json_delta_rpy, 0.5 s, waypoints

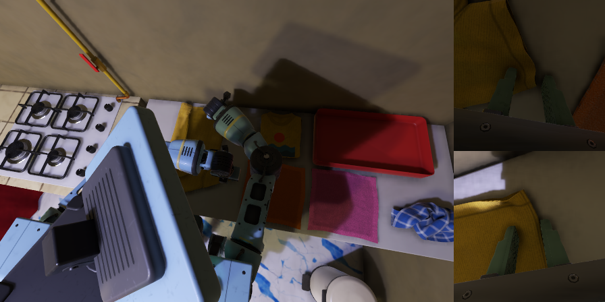R 673 -98 16, 31 -2 -95, -7 -100 0, 28. L 393 -160 14, 0 0 -100, -7 -100 0, 32. Base. Camera 198 -283 898, 33 16 -93, 16 -98 -11

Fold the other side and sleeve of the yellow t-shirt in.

{"right": {"position": {"x": 0.7, "y": 0.1, "z": -4.0}, "rotation": {"roll": 0.0, "pitch": 0.2, "yaw": 0.0}, "grip": 0.20}, "left": {"position": {"x": 0.5, "y": -0.3, "z": -3.0}, "rotation": {"roll": 0.0, "pitch": 0.3, "yaw": 0.0}, "grip": 0.23}, "base": {"forward": 0.1, "left": 0.0, "turn_left": 0.0}}
